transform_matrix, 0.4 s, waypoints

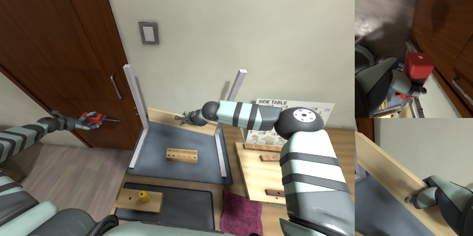R 564 26 184, 1 39 -92, 100 -3 -1, 9, tips 14 30 104, 18 52 106, 2 50 107, -11 48 102. L 551 521 193, 87 -49 -3, 7 6 100, 35, tips 10 -10 106, 22 -55 107, 3 -61 105, -11 -61 102. Base. Head 6 48. Camera 134 11 700, 67 6 -74, 10 -100 0
right matrix: 0.030 1.000 0.006 0.564 0.919 -0.030 0.394 0.026 0.394 -0.006 -0.919 0.184; gripper: 0.009; thumb: 0.014 0.030 0.104; index: 0.018 0.052 0.106; middle: 0.002 0.050 0.107; ring: -0.011 0.048 0.102
left matrix: 0.481 0.070 0.874 0.551 0.872 0.060 -0.485 0.521 -0.086 0.996 -0.032 0.193; gripper: 0.035; thumb: 0.010 -0.010 0.106; index: 0.022 -0.055 0.107; middle: 0.003 -0.061 0.105; ring: -0.011 -0.061 0.102
base: 0.000 0.000 0.000
head: 0.097 0.835

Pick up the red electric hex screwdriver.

right matrix: -0.049 0.999 0.024 0.580 0.921 0.036 0.388 0.031 0.387 0.041 -0.921 0.186; gripper: 0.000; thumb: 0.017 0.075 0.070; index: 0.015 0.019 0.086; middle: 0.004 0.036 0.100; ring: -0.010 0.043 0.100
left matrix: 0.481 0.070 0.874 0.574 0.872 0.058 -0.485 0.513 -0.085 0.996 -0.033 0.183; gripper: 0.020; thumb: 0.011 -0.029 0.104; index: 0.019 -0.041 0.104; middle: 0.003 -0.056 0.103; ring: -0.011 -0.054 0.100
